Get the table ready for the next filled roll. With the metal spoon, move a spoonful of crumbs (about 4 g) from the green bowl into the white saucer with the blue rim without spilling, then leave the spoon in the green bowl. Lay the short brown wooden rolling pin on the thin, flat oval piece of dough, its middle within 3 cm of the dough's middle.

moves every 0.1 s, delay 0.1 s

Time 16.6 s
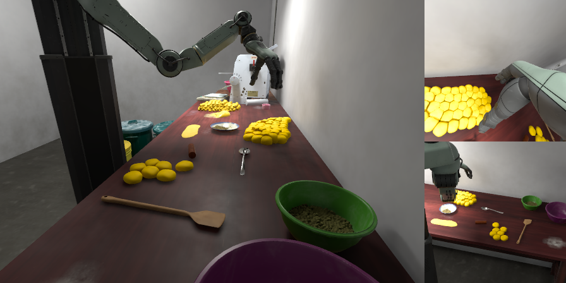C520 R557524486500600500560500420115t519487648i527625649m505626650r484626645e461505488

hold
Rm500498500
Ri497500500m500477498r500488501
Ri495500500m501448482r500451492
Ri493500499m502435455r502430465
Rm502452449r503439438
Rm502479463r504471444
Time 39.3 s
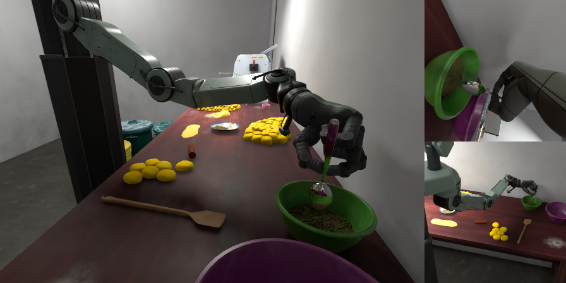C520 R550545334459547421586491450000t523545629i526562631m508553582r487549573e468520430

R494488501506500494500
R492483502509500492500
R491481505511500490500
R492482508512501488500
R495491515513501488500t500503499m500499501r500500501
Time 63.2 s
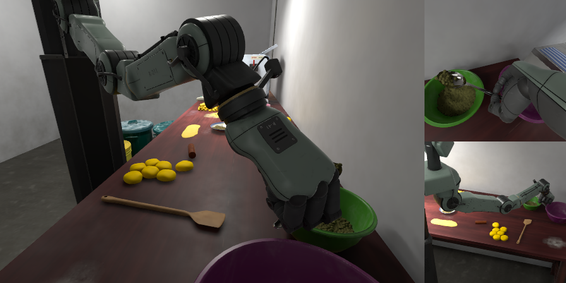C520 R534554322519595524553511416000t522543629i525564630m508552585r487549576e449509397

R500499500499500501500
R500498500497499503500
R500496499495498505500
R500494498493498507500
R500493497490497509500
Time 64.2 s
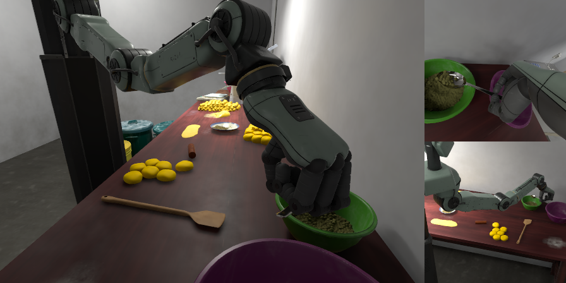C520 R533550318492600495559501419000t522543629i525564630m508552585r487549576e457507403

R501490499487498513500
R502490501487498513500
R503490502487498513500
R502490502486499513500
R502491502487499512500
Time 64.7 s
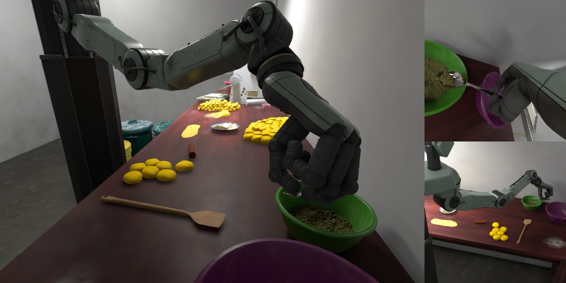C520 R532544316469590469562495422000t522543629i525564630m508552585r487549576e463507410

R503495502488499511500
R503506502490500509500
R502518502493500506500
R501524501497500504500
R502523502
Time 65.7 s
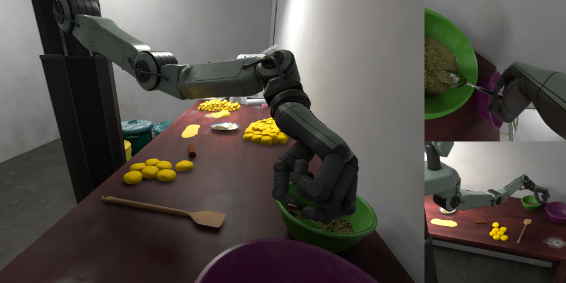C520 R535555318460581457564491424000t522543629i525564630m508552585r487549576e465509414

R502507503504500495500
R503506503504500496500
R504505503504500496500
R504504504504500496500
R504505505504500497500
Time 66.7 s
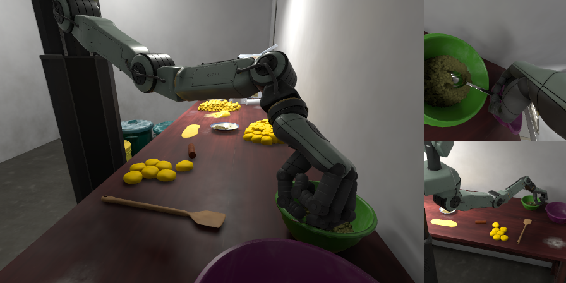C520 R539561323472591470563494423000t522543629i525564630m508552585r487549576e464510412

R499497500505500495500
R498495498505500495500
R497495497505500495500
R497495498506500494500
R497495498508501493500
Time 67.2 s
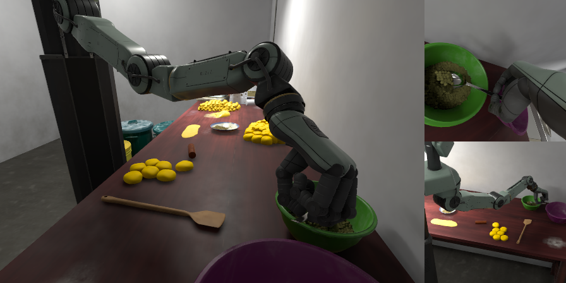C520 R539559322480596479562496422000t522543629i525564630m508552585r487549576e461511410

R496495497509502492500
R495495497510502491500
R495496498511502491500
R495496498511502491500
R494496498511502491500
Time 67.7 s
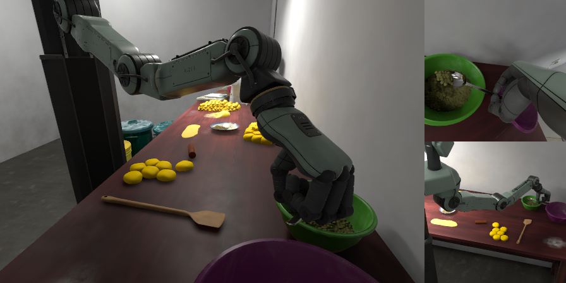C520 R537557322495600498560501420000t522543629i525564630m508552585r487549576e456509404

R494497497510502491500
R494496497510502491500
R495497498511502491500
R495498498510502492500
R496498498509502493500
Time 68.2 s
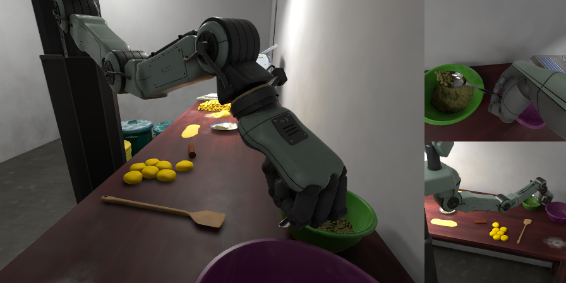C520 R535555322511598518557508418000t522543629i525564630m508552585r487549576e451508397

R497497498506502495500
R498498500504501496500
hold
hold
hold
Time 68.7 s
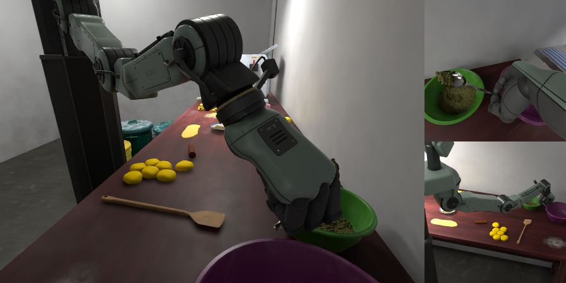C520 R534554322519595526556511418000t522543629i525564630m508552585r487549576e449507396

hold
hold
hold
hold
hold
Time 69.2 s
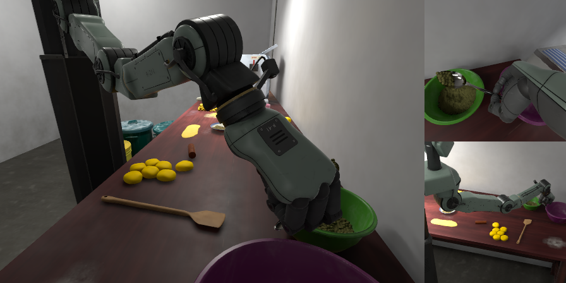C520 R534554322518595526556511418000t522543629i525564630m508552585r487549576e449507396

R500499499499500501500
R499498499497500503500
R499496499495499505500
R500495499493498507500
R500494498491498510500
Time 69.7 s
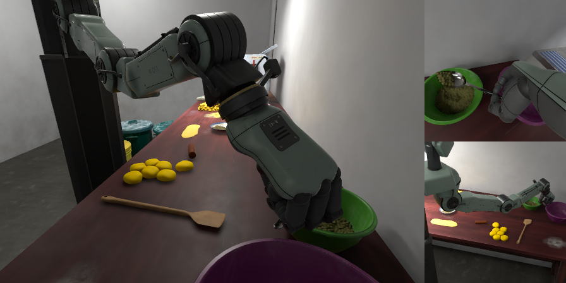C520 R534554321513597520556510418000t522543629i525564630m508552585r487549576e451507397

R499493497489498512500
R499493497488498513500
R499493497487498513500
R499493498487498513500
R500493499487498514500
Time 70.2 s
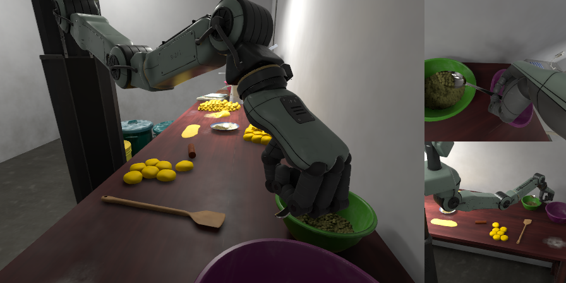C520 R532550318491600498558504419000t522543629i525564630m508552585r487549576e457506402

R500491499487498514500
R502490501487498513500
R502490502487499513500
R502491502487499513500
R502491502487499512500
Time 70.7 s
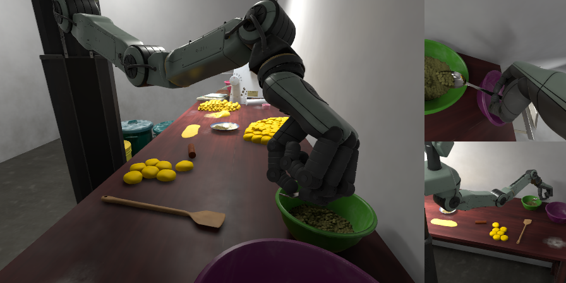C520 R532545317467590472560498420000t522543629i525564630m508552585r487549576e464505409

R502493502487499512500
R502504502490499510500
R503515503493499507500
R502522502496499504500
R502523501
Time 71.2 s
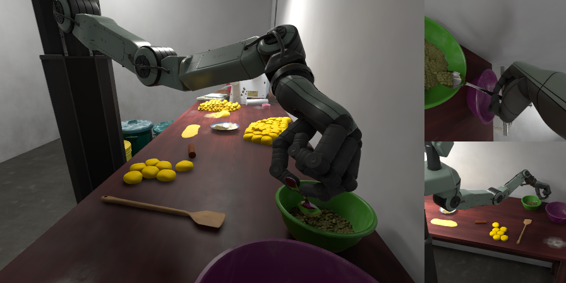C520 R532546317453576455563493422000t522543629i525564630m508552585r487549576e467506414

R501519502501499499500
R502513503503499497500
R501509503504500496500
R501506502505500496500
R501507502505500496500
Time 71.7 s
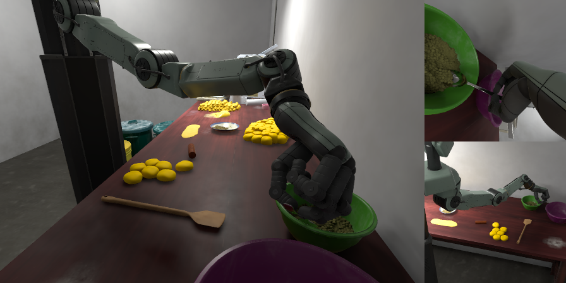C520 R533555319456580458563494423000t523543629i525564630m508552585r487549576e466507414

R502506502505501495500
R502506502505501496500
R502505502504500496500
R502506504504500496500
R502506505504500496500
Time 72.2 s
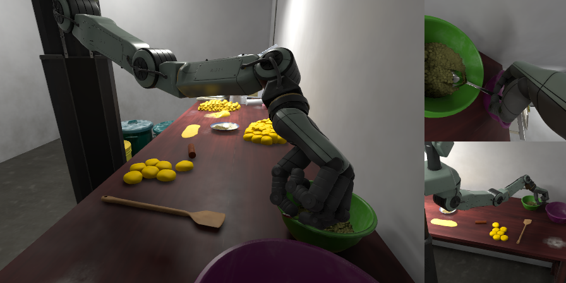C520 R534559320462586466562496422000t523543629i525564630m508552585r487549576e465508412

R504504504504500497500
R504504505504500497500
R505504505503500497500
R504504505503500497500
R504503504503500496500
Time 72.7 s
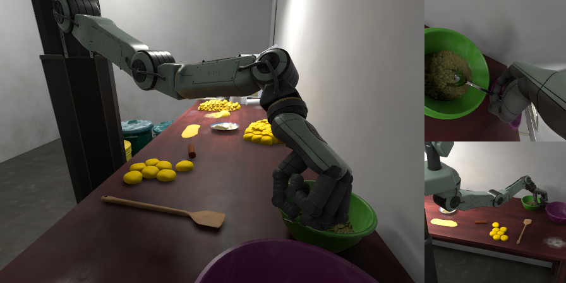C520 R537561323467590472562498421000t523543629i525564630m508552585r487549576e465508412

R503502503504500496500
R501500502505501496500
R499498500505501496500
R498498499505501496500
R498497499505501496500
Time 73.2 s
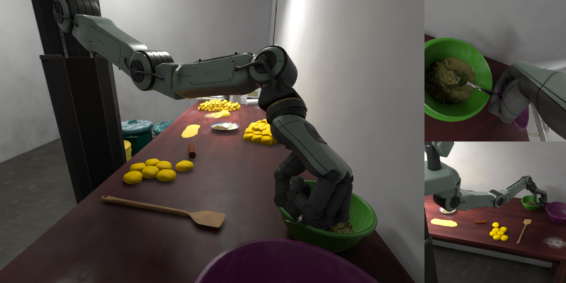C520 R538562325474594480561501421000t523543629i525564630m508552585r487549576e463508410

R498496498505501495500
R498496498506501494500
R497496498508502493500
R495494497510502492500
R495493496510502491500
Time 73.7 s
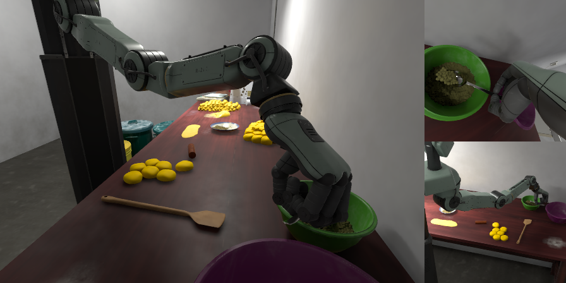C520 R537560324483598493559504419000t523543629i525564630m508552585r487549576e460507406

R495493496510502490500
R495494497510502490500
R495495496510502490500
R495495496510502490500
R494494497510502491500
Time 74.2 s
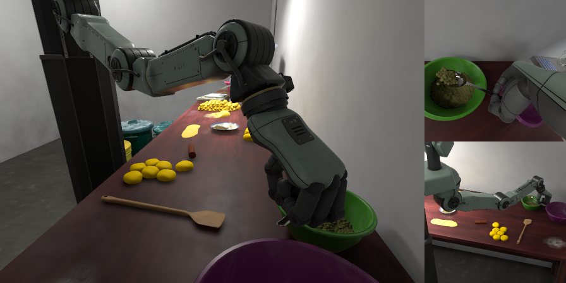C520 R535557323501599513557510419000t523543629i525564630m508552585r487549576e454506399

R495495497510502492500
R496496498508502492500
R497497498506502494500
R498498499504501497500
hold
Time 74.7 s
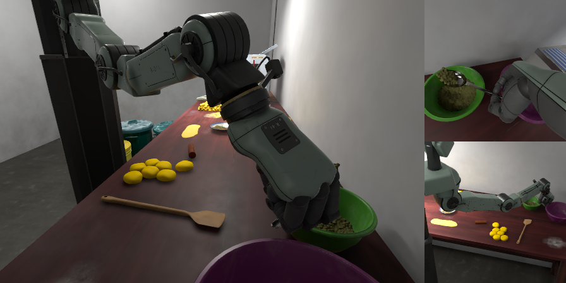C520 R534555322515595527556515419000t523543629i525564630m508552585r487549576e450505395

R500500500500500499500
hold
hold
hold
hold
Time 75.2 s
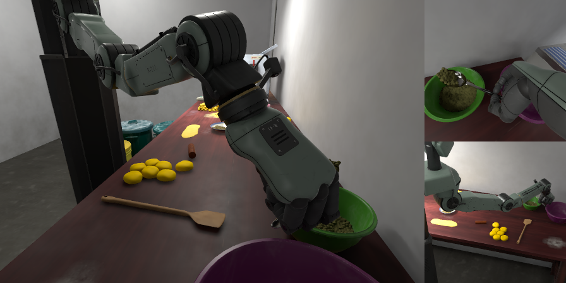C520 R534555322516595528556515419000t523543629i525564630m508552585r487549576e450505395

hold
R499499504
R499499509500499500500
R499499516500497500500
R498498523499496500500
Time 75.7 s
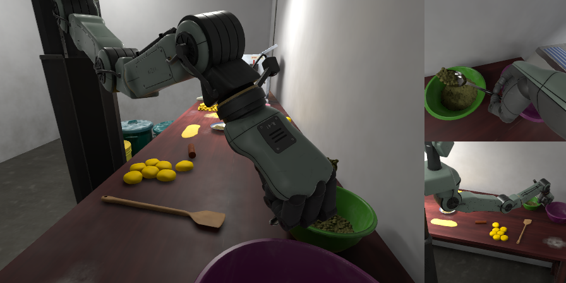C520 R533554325515595528557515419000t523543629i525564630m508552585r487549576e449510397

R497499532499495500500
R497499539500493500500
R497500544500492500500
R497501547500491500500
R498503548500491500500
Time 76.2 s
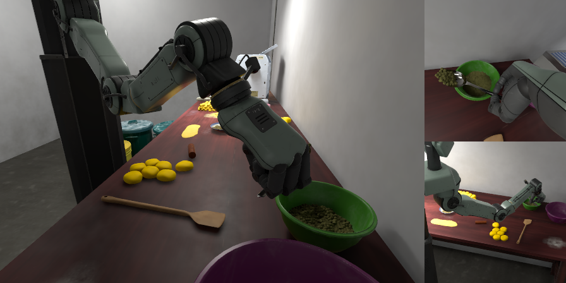C520 R531554345513596527566512426000t523543629i525564630m508552585r487549576e445529410

R498503548501491501500
R498504548502490501500
R499504548501491500500
R499504548501491500500
R498503547501491500500
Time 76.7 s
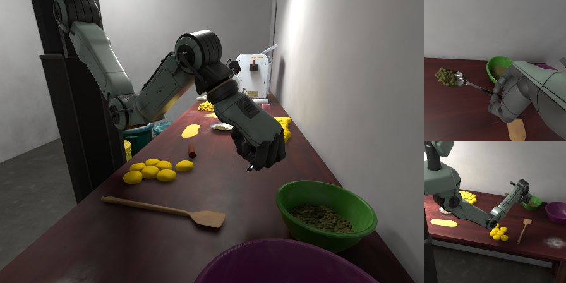C520 R528556371508596528577512438000t523543629i525564630m508552585r487549576e441541423

R499503548501491501500
R499504548501491501500
R499504548502491500500
R499504548502491500500
R500504548501491500500
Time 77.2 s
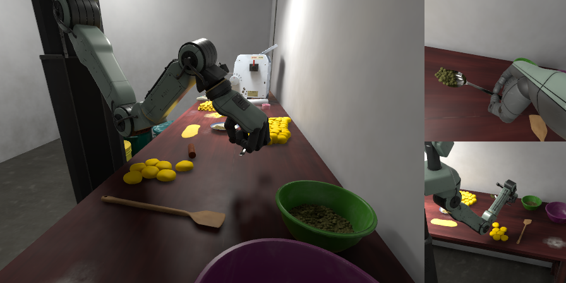C520 R526558398503596529586512451000t523543629i525564630m508552585r487549576e438549435

R500503548501491500500
R499503548501491501500
R499503547501492501500
R500503547501492500500
R500504547501492500500
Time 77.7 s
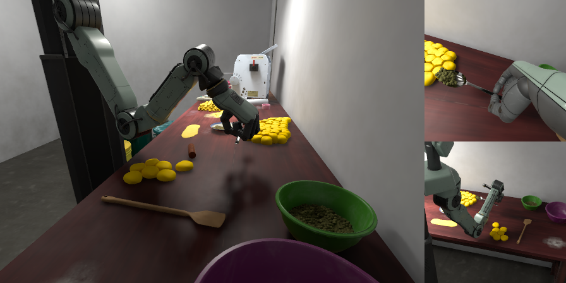C520 R525560424498596529593513466000t523543629i525564630m508552585r487549576e435555446

R500503547501492500500
R500503547501491500500
R500503547500492500500
R499504546499492500500
R499505544497492500500
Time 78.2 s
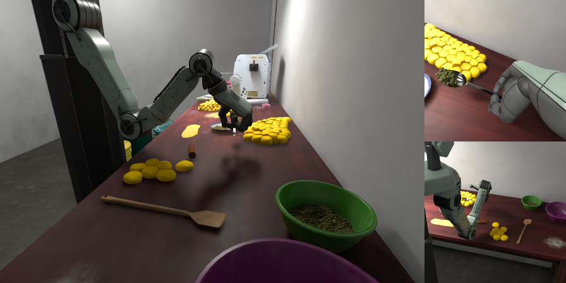C520 R524562451493596528597512481000t523543629i525564630m508552585r487549576e432558456

R499507541496493500500
R500508539494494500500
R500508537493494500500
R500507532493494500500
R500506526494495500500
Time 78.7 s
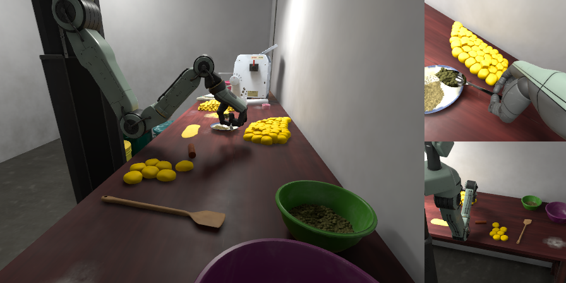C520 R522566472490598516599511492000t523543629i525564630m508552585r487549576e430560466

R500504518496497500500
R500503510498499499500
R500501504499499499500
hold
hold
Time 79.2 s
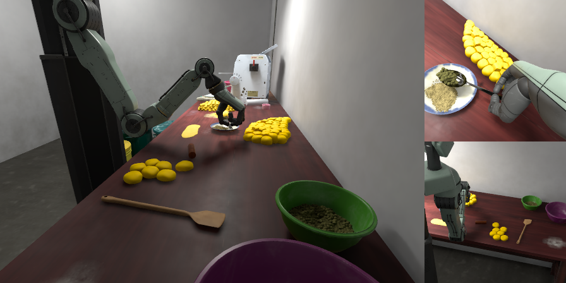C520 R522568479491599509599509496000t523543629i525564630m508552585r487549576e429560469

hold
hold
hold
R499499501498501500500
R500497501496501500500
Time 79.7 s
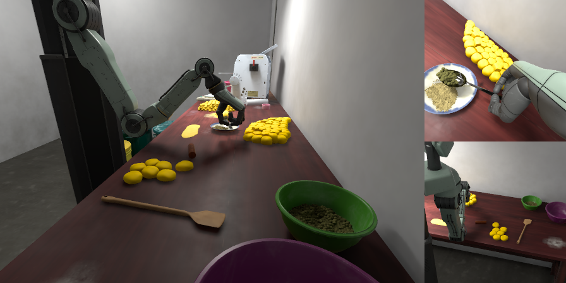C520 R522568479491599509599509496000t523543629i525564630m508552585r487549576e429560469

R500493502492500500500
R500490503489500499500
R500489504486500499500
R499488504483500499500
R499487504482499499500
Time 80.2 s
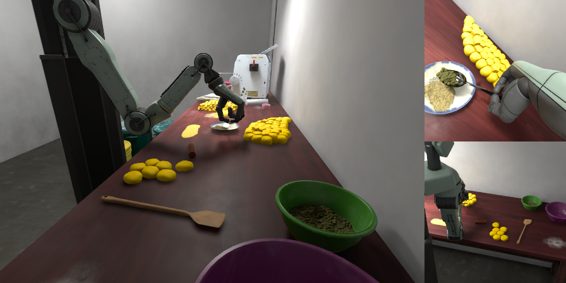C520 R522563479493599488600506493000t523543629i525564630m508552585r487549576e431559475

R500487505483500498500t502504498i500497500m500500499r500500499
R500487507483500498500
R499487509482500499500
R499488512482500499500
R498489515483500499500
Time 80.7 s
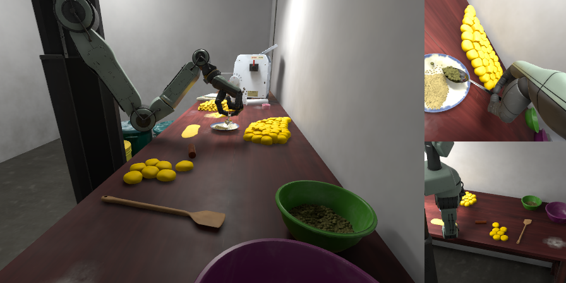C520 R522556482497590456600500492000t524543629i525565632m508552584r487549575e432558484

R498488516483500499500
R499488515482500498500t500505498i501495497m500501499r500500499
R499488515482500498500
R498489516483500499500t500506497i501494496m500500498r500500498
R498489515483500499500
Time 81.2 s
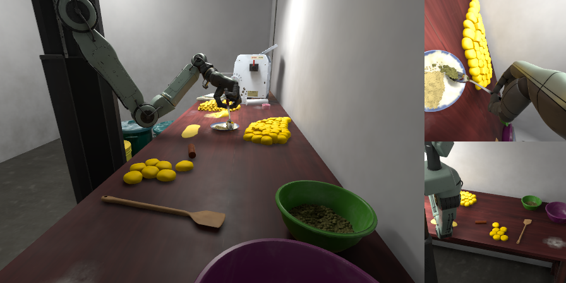C520 R521548489500570429600493493000t524543628i525565632m508553583r487549574e430556493

R499489515483500499500t500507497i501493495m500500498r500501498
R499489515483500498500
R498489514483500498500t500507497i502492495m500501498r500501498
R498491512484499499500
R499493510487500499500
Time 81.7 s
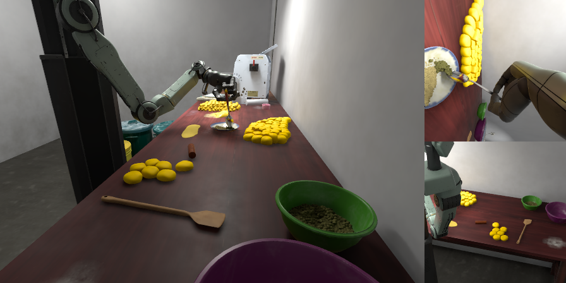C520 R520541496502543410599487497000t524544628i525565632m508553581r487550571e428555499

R500495507491500499500
R500496504495500500500t500508497i501491494m500500499
R499498501498500500500
Ri502490493m500500498r500500499
hold
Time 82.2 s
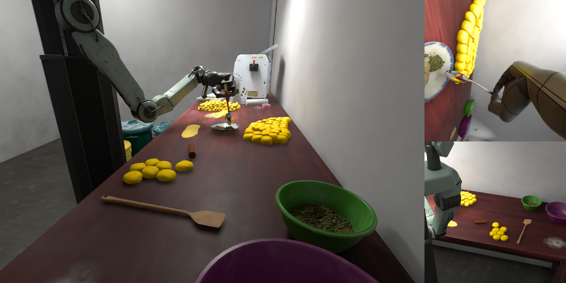C520 R520538499503532405599486498000t523544628i525565632m508553579r487550571e428555501

hold
R500497496501499500500
R501492490503498501500
R501484481506496502500
R501477472509494502500
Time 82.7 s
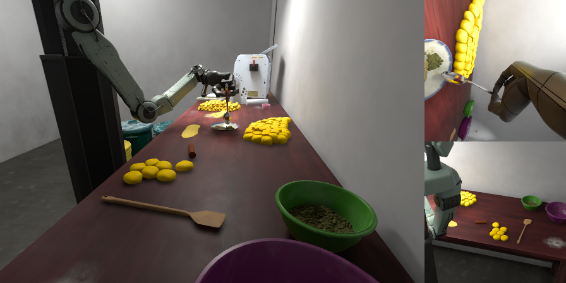C520 R520536496505535406599487500000t523544628i526565632m508553578r487550570e428555499

R502473463511493502500t501507497
R502472457512493501500
R501476453511496500500
R501482451510500500500
R501489449508504499500
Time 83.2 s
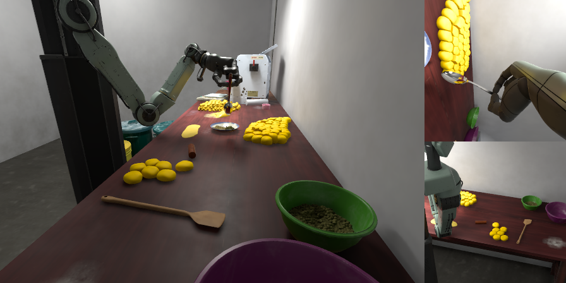C520 R522523474513554417599489508000t524544628i526565632m508553578r487550570e435555489

R501495449506507497500
R500500448505509497500
R500503448504510497500
R500504449504511497500
R500504449504511497500
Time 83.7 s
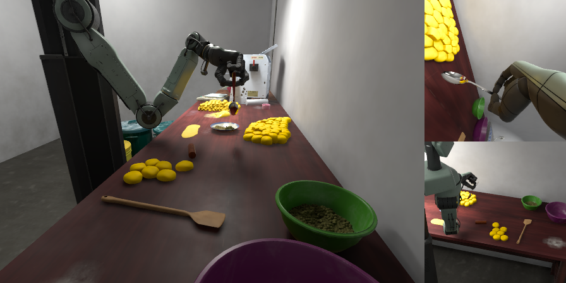C520 R523522445503563422598485491000t524544628i526565632m508553578r487550570e439555477

R500504448504510497500
R499503448504510496500t500506498
R500503448504511496500
R500503448504511497500
R500504449504510497500
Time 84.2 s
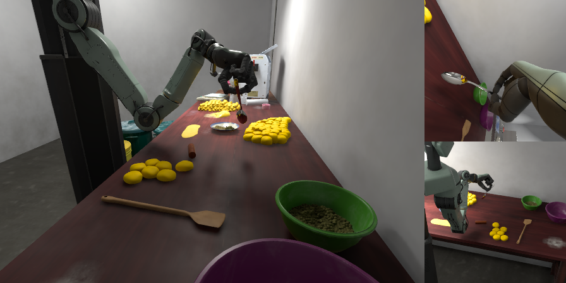C520 R523525416491570429593481470000t523544628i526565632m508553578r487550570e444552464

R500504449504510496500
R500503448504510496500
R500503448504510497500
R500503448504510497500
R500503448504510496500
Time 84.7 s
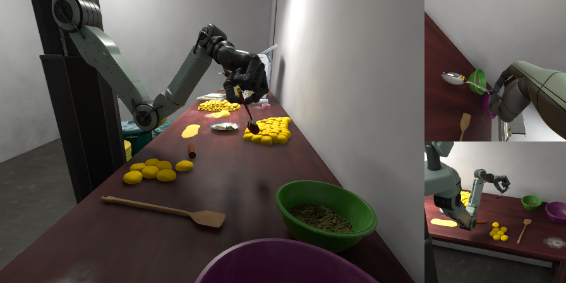C520 R524528387481577438584480450000t523544629i526565632m508553578r487550570e449547450

R500504448504510496500
R500504448504510497500
R500503448504510497500
R500503448504510496500
R500503448504510496500
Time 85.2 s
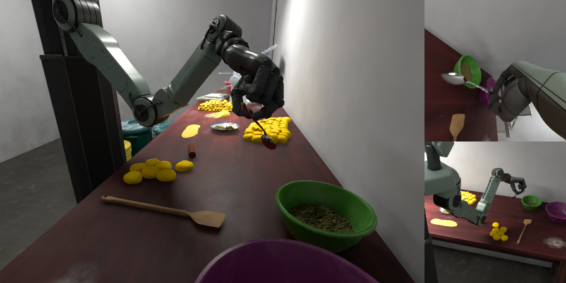C520 R524530358474583450571481432000t523544629i526565632m508553578r487550570e454538434

R500503448504510496500i501489492
R501504448504510496500
R501507450504510496500
R505517460504508494500t501503499i502493494m500500501r500500501
R508528473504505492500t500502499i501495496m500499503r500500502
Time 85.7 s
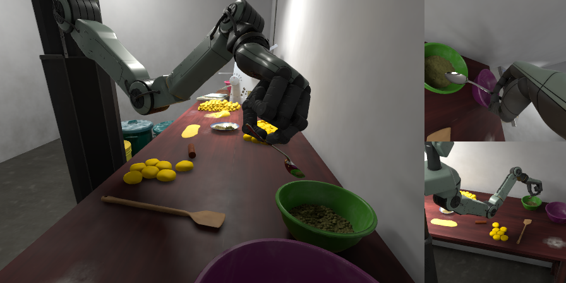C520 R524534331471589464555484418000t523544629i525565632m508553578r487550570e458523418

R510534489504503492500m500499504r500499503
R511533501503501492500
R509525505502499494500
R505515504501499496500m500500502r500500502
R503506502
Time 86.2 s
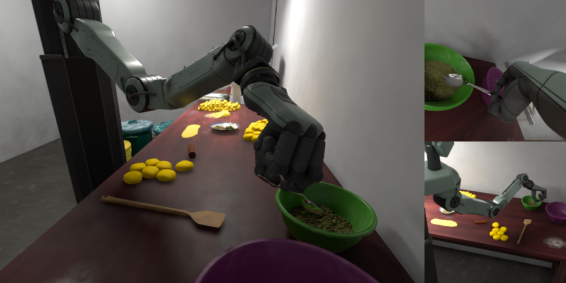C520 R529550327481594472550484415000t523542629i525564630m508552582r487549573e456525417

R501502501
Rt501506498i501495498
Rt501507497m500500499r500500499
hold
R501501500502501499500t501508496i501494497m500501498r500500498
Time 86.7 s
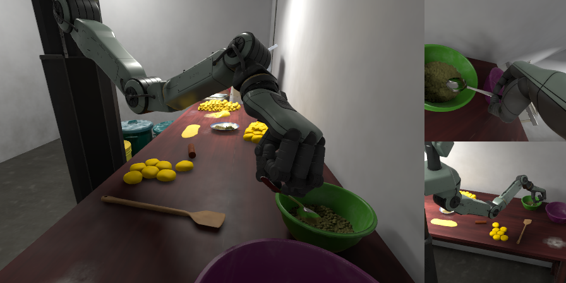C520 R530551327482594472550484415000t522541630i525563630m508552583r487550574e456525418

R501503500504502498500
R502505501506503497500t501510495i501493496m500500498r500501498
R503507501508504496500
R504507500510505495500t502511494m500500498r500501498
R503508500510505494500
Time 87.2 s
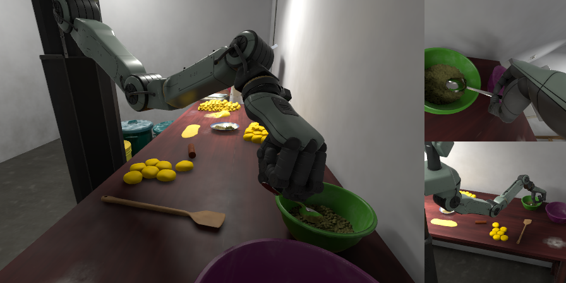C520 R531554328485597483544491411000t522542630i525562629m509553580r487551571e457521414

R503509501508504494500t502511495i501492497m500501498r500500498
R502511501506502494500
R501511501504501494500t502512494i502491495m500500498r500501498
R500511500503501495500t502514493i502490494m500500498
R501510500502500496500
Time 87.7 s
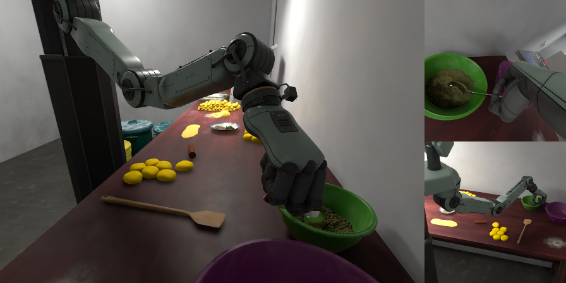C520 R533560329495600497539499408000t522544629i525561630m509554578r487551569e455521412

R500508500502500496500
R500505501
R500502500
hold
hold
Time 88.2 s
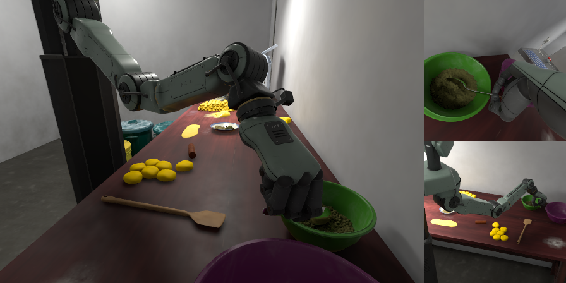C520 R533562329500600499539499408000t523545629i527561630m509554577r487552568e454522412

hold
hold
hold
hold
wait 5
Rt503513493m500501499r500500499
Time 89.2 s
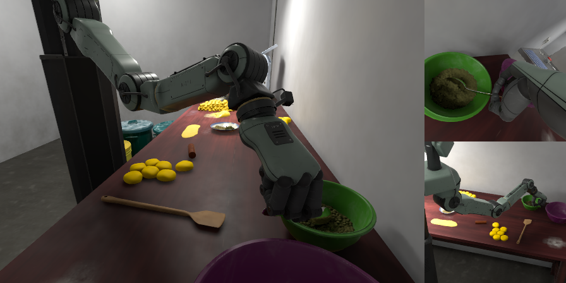C520 R533562329500600499539499408000t523545629i527561630m509554577r487552568e454522412

hold
hold
hold
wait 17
Rt504514492
hold
